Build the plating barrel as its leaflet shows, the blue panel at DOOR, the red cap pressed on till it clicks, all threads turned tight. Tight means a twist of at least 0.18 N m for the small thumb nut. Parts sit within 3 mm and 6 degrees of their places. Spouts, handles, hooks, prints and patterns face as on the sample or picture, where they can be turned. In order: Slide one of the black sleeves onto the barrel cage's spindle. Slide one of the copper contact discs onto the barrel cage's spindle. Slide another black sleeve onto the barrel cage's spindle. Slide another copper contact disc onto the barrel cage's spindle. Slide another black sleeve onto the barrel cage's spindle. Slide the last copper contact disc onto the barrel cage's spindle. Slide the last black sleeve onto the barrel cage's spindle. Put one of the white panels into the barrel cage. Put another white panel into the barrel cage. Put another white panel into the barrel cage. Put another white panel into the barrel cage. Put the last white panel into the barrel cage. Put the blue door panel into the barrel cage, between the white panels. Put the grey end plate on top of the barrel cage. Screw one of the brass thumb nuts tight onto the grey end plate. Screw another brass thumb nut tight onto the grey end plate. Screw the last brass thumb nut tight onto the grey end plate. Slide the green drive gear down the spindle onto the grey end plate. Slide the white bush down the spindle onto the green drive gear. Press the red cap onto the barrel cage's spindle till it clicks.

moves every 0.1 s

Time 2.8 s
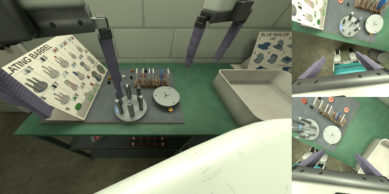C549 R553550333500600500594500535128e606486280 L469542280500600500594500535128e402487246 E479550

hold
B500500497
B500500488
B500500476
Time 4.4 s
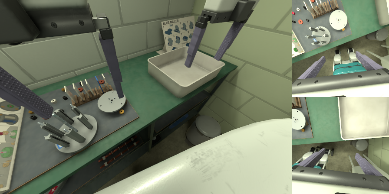C549 R554550333500600500594500535128e605487282 L469542280500600500594500535128e402487244 E479550

B500500449
B500500458
R499500500 L499500500 B500500469
B500500480
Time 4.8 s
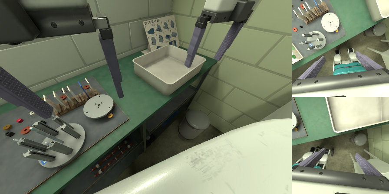C549 R554550333500600500594500535128e606487280 L469542280500600500594500535128e402487246 E479550

R499500501 B500500491
R499500501
hold
hold
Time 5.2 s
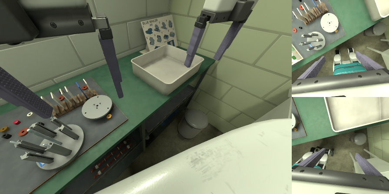C549 R553550333500600500594500535128e606486280 L469542280500600500594500535128e402487246 E479550

hold
E501500
E515497
E542491
E576483
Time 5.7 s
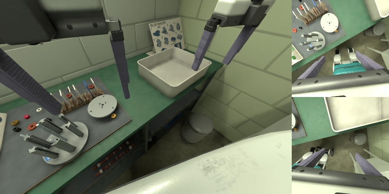C548 R564550327500600500597500525128e611487269 L474543283500600500597500525128e405487256 E485548

E606477
E626473
E631471
E622473
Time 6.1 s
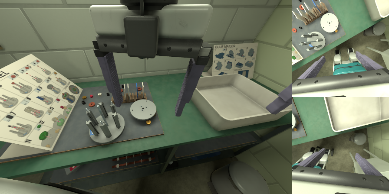C541 R605553279500600500596500472128e615489205 L505545287500600500596500472128e431490299 E516542

E599478
E564486
hold
hold
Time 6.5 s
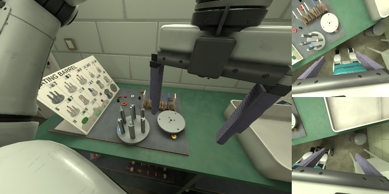C538 R614554248500600500585500447128e604491174 L520547283500600500585500447128e453491314 E531538

hold
hold
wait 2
L494501503500498500460
L487503507501496500460
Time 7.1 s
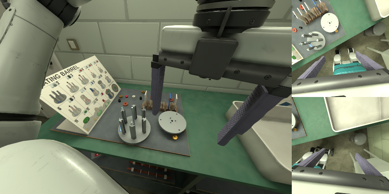C538 R615554246500600500584500446128e603491172 L520547283500600500585500447128e453491315 E532538

L476505513502493499460
L466508519503490498460
L460509523503488498460e453510505
L458510525503487499460e451512502
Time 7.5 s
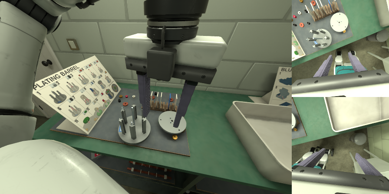C538 R615554246500600500584500446128e604491172 L507550291503600504592499460056e437495318 E532538

L458510527503487500480e453517500
L459511530504486500500e455520498
L462511533504486500500e458522497
L464511535504485500500e463524496
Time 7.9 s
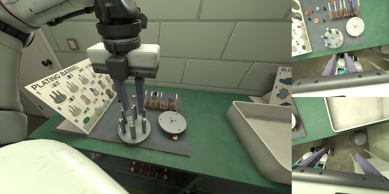C538 R615554246500600500584500446128e604491172 L489555304503599510598499480036e416504318 E532538

L468512539505484500500e469523495
L473512543505484501500
L479513546505485501500
L484514548505485501500
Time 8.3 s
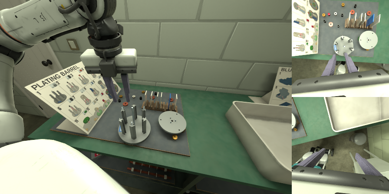C538 R615554246500600500584500446128e604491172 L477561323500599516600500504036e405514316 E532538

L490516549505485501500
L495518549505485501500
L500520548505486501500e508502506
L503522547505487501500
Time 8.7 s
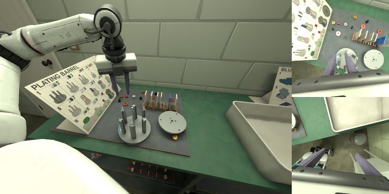C538 R615554246500600500584500446128e604491172 L474569344494598521596500526036e405518318 E532538

L505525545504488501500
L507528544504489501500
L508532541504490501500
L509536536503491501500
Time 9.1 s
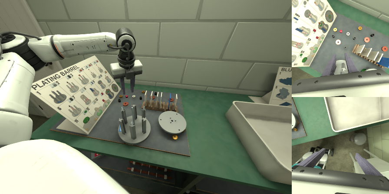C538 R615554246500600500584500446128e604491172 L476581363488596524590500543036e412521323 E532538

L508540531503492501500
L507543526503494501500e518509510
L506544518502496500500e515509508
L505541511502498500500
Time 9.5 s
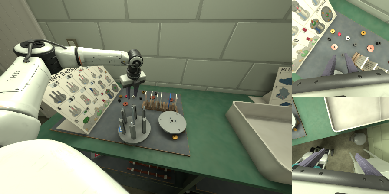C538 R615554246500600500584500446128e604491172 L478600374484595525585501552036e420525327 E532538

L503531505
L502518502
L501508501
hold
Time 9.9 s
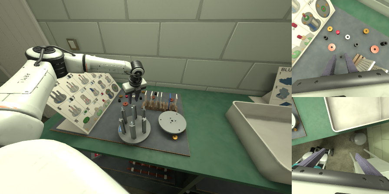C538 R615554246500600500584500446128e604491172 L479609375483595526585500553036e422528329 E532538

hold
hold
L501505499
L501511499
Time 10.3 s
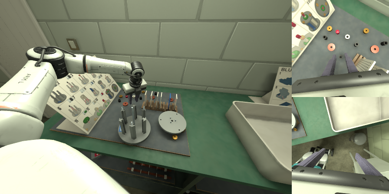C538 R615554246500600500584500446128e604491172 L479611375484595526585500553036e422528329 E532538

L500516499
L500518500
L500514500
L500509500
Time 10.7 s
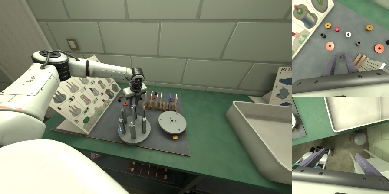C538 R615554246500600500584500446128e604491172 L479617375484595526585500553036e423531330 E532538

L501504500
hold
L500500500
L500500500500500500477
hold
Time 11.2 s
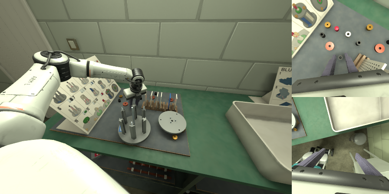C538 R615554246500600500584500446128e604491172 L479618375484595526585500553036e423532330 E532538

L500500500
hold
hold
hold
L500493500500500500494
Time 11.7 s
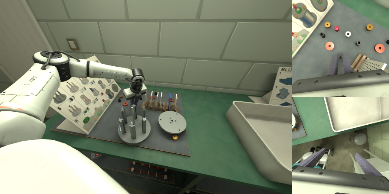C538 R615554246500600500584500446128e604491172 L479618375484595526585500553018e423532330 E532538

L500485500
L500472498500499500500
L500462495500498500500
L501456487500495500500
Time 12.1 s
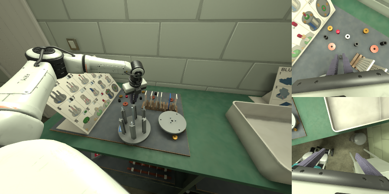C538 R615554246500600500584500446128e604491172 L479606374484595527584500554018e421528328 E532538

L502456478499492500500e497481495
L504460470499490500500e502480496
L504464463500488501500
L504468459500486501500
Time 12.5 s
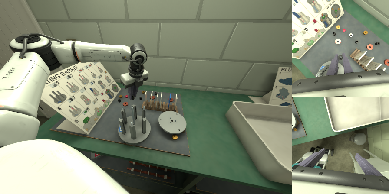C538 R615554246500600500584500446128e604491172 L480588361480595524576499565018e421520326 E532538

L505470457499485500500
L505472456499485500500
L505473456499485500500e509481496
L505477457499486500500e511474492
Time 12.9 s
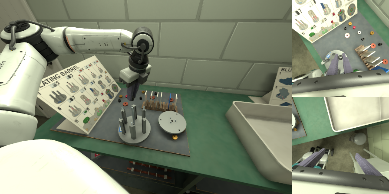C538 R615554246500600500584500446128e604491172 L482577344476595520561499579018e423513325 E532538

L505484460499487501500e511476492
L503497473499491500500
L502508488499495500500
L501508496
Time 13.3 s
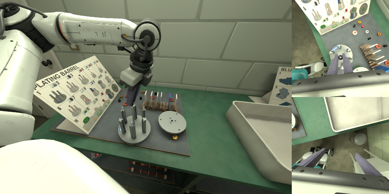C538 R615554246500600500584500446128e604491172 L483573330473595515547500588018e427507323 E532538

L501503499
hold
hold
L500504500
